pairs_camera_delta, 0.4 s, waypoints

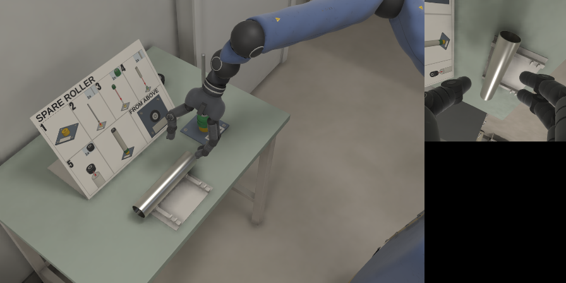R -73 1 1307, -41 76 50, 88 47 -1, 71, tips 0 -48 176, 15 46 177, -15 46 178. Base. Camera 1170, 0 -63 -77

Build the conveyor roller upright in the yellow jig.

position x=-28 y=+29 z=+1 rotation rx=-15.0 ry=+10.7 rz=+2.7 grip=+1 thumb thumb_x=+0 thumb_y=+0 thumb_z=+0 index index_x=+0 index_y=+0 index_z=+0 middle middle_x=+0 middle_y=+0 middle_z=+0 | base forward=+0 left=-1 turn_left=+0.0
